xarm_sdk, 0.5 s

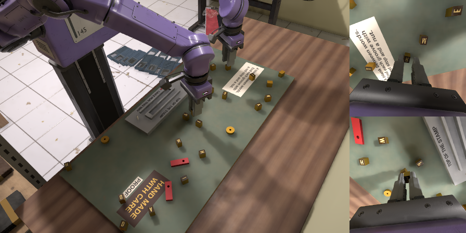R 536 0 82, -1 -4 -100, -93 37 -1, 13. L 472 290 54, 0 0 -100, -90 43 0, 22. Camera 871 -423 687, -46 46 -76, 76 64 -8
right.set_servo_cartesian([536.1, -0.4, 82.2, -179.7, -2.3, -111.4])
right.set_gripper_position(116)
left.set_servo_cartesian([471.6, 290.2, 53.9, 179.9, -0.2, -115.7])
left.set_gripper_position(199)

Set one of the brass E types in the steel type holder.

right.set_servo_cartesian([445.6, 25.2, 83.6, -179.9, -5.9, -50.4])
right.set_gripper_position(54)
left.set_servo_cartesian([471.6, 290.2, 54.0, 179.9, -0.2, -115.7])
